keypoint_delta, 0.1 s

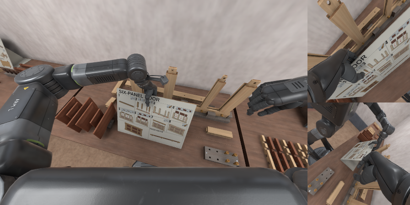R 348 305 171, 0 100 0, -100 0 7, 11, tips 15 29 124, 15 65 125, 6 44 74, -10 40 66, -21 39 59. L -20 444 313, -10 92 -38, -43 -38 -82, 30, tips 15 -25 124, 21 -69 125, 4 -70 125, -13 -69 122, -27 -69 109. Base. Head 0 55. Camera 673, 0 82 57, 100 0 0

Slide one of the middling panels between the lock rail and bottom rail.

R500500500500500500500500500t500500500i500500500m500500500r500500500l500500500 L500500500498498496502502504t500501500i500500500m500501500r500499500l499497500 B500500500
